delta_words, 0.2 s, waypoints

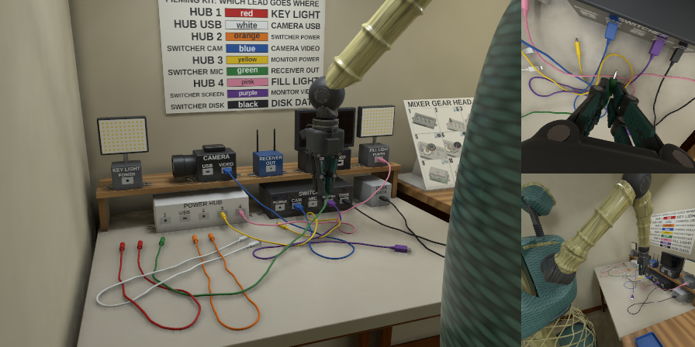R 157 308 1009, 0 100 0, 95 1 30, 10. Base. Camera 431, 0 26 97, 100 1 0

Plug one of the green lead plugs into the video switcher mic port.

R right 16 down 15 away 32 tipaway 0 close 10 B500500500
